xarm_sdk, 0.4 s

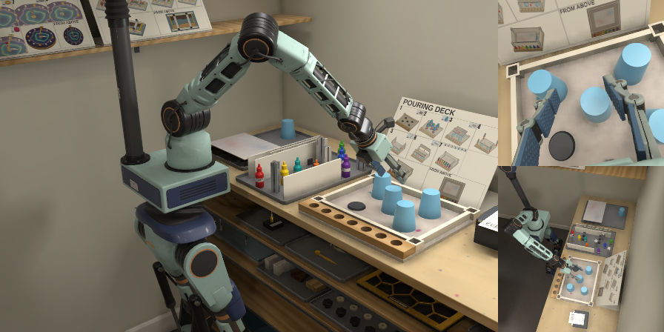R 526 -338 989, 64 1 -77, 2 -100 0, 70. Base. Camera -719 -1345 1647, 54 76 -37, 80 -59 -4
arm.set_servo_cartesian([526.1, -337.8, 989.0, 179.9, -39.8, 1.1])
arm.set_gripper_position(430)
base.move(0.0, 0.0, 0.0)

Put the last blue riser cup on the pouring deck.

arm.set_servo_cartesian([573.5, -253.4, 1010.2, 180.1, -36.7, 1.3])
base.move(-0.1, 0.0, 0.0)
